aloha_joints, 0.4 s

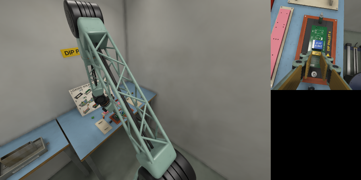R joints 10 44 127 -82 25 160, 622 -243 53, 1 -42 -91, -100 -1 0, 25. Torso joints 155. Base. Camera 39 144 803, 55 -62 -56, -75 -66 0
[0.169, 0.771, 2.223, -1.435, 0.433, 2.795, 0.14, 0.155, 0.000, 0.000, 0.000]

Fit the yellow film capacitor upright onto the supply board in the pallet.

[0.171, 0.778, 2.223, -1.451, 0.426, 2.819, 0.12, 0.155, 0.000, 0.000, 0.000]
